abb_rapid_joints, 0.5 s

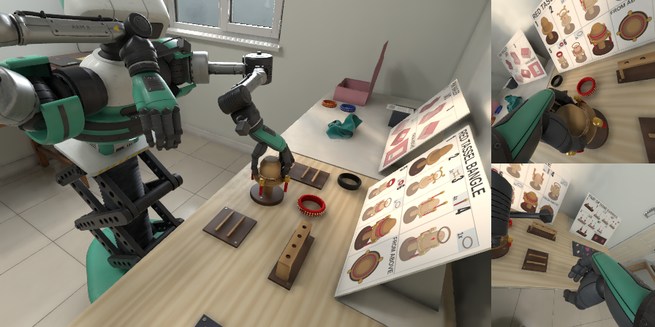R joints 151 45 -98 137 97 -99 111, 373 -109 224, 0 0 -100, 91 -42 0, 23, tips 15 28 125, 21 66 125, 4 66 125, -13 67 122, -28 68 109. L joints 108 35 -91 112 58 -102 106, 533 95 88, 0 0 -100, -84 -54 0, 63, tips 15 -9 125, 21 -86 125, 4 -87 126, -13 -81 122, -28 -83 109. Torso joints 157. Base. Camera 765 -470 503, -40 73 -55, 86 51 6
T_ROB_R: MoveAbsJ [151.1,44.6,-97.9,136.7,97.4,-98.9,111.2], vmax, fine, tool0;
T_ROB_R: g_MoveTo 23.3;
T_ROB_R: Set_thumb [15.2,27.7,124.8];
T_ROB_R: Set_index [20.7,66.2,125.1];
T_ROB_R: Set_middle [4.3,65.7,125.2];
T_ROB_R: Set_ring [-12.5,66.6,121.6];
T_ROB_R: Set_little [-28.0,68.4,109.2];
T_ROB_L: MoveAbsJ [107.7,34.9,-90.9,111.8,58.1,-101.7,105.6], vmax, fine, tool0;
T_ROB_L: g_MoveTo 62.8;
T_ROB_L: Set_thumb [15.4,-8.7,124.5];
T_ROB_L: Set_index [21.1,-85.9,125.4];
T_ROB_L: Set_middle [4.0,-87.1,125.6];
T_ROB_L: Set_ring [-12.5,-80.7,121.9];
T_ROB_L: Set_little [-27.9,-82.8,109.4];
Set_torso [157.0];
Set_base [0.0,0.0,0.0];

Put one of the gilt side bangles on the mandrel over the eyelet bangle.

T_ROB_R: g_MoveTo 23.5;
T_ROB_R: Set_thumb [15.2,27.8,124.8];
T_ROB_R: Set_index [20.8,66.5,125.3];
T_ROB_R: Set_middle [4.4,65.8,125.2];
T_ROB_R: Set_ring [-12.5,66.7,121.6];
T_ROB_R: Set_little [-27.9,68.5,109.2];
T_ROB_L: g_MoveTo 71.4;
T_ROB_L: Set_thumb [15.3,-3.3,124.5];
T_ROB_L: Set_index [21.3,-91.2,125.3];
T_ROB_L: Set_middle [4.0,-92.5,125.6];
T_ROB_L: Set_ring [-12.5,-87.0,121.9];
T_ROB_L: Set_little [-27.5,-87.5,109.4];
